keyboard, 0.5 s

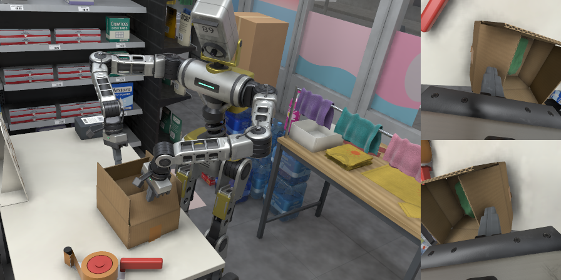R -252 776 1223, 19 95 -24, -58 31 75, 0. L -109 775 1038, -19 95 24, -58 -31 75, 0. Base. Camera 956, 5 46 89, 99 -12 0

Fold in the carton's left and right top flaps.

R> d13 f11 s16 k4 l3 L> a12 f11 w17 i4 j3
